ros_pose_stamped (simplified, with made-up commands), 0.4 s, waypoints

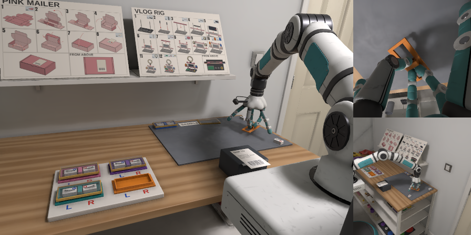R 686 -295 51, 0 0 -100, 41 -91 0, 11, tips 0 -13 147, 105 -34 136, 7 12 147, -8 12 147, -105 -34 136. Base. Camera -149 446 453, 87 -36 -34, -37 -93 4
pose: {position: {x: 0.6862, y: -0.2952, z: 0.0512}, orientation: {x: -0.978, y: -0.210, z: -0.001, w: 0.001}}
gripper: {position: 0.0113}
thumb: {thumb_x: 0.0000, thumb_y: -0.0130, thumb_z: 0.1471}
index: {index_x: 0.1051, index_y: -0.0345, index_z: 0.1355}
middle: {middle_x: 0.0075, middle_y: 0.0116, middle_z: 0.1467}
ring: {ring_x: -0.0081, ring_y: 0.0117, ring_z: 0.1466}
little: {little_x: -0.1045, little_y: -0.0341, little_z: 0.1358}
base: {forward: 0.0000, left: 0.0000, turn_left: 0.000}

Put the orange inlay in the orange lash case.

pose: {position: {x: 0.6537, y: -0.2112, z: 0.0802}, orientation: {x: -0.925, y: -0.379, z: -0.009, w: 0.001}}
gripper: {position: 0.0000}
thumb: {thumb_x: 0.0000, thumb_y: -0.0092, thumb_z: 0.1454}
index: {index_x: 0.1031, index_y: -0.0334, index_z: 0.1371}
middle: {middle_x: 0.0066, middle_y: 0.0076, middle_z: 0.1448}
ring: {ring_x: -0.0077, ring_y: 0.0088, ring_z: 0.1455}
little: {little_x: -0.1018, little_y: -0.0331, little_z: 0.1381}
base: {forward: -0.0001, left: 0.0001, turn_left: 0.000}
